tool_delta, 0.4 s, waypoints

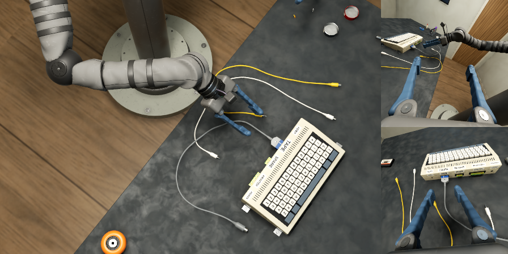R 132 1350 431, 68 65 -36, -51 7 -86, 54. L 212 1221 787, -53 20 -82, -84 -26 48, 124. Camera 1440, -3 96 29, 100 3 0

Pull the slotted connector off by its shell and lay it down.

R513496558486500502500 L500500500500500500500
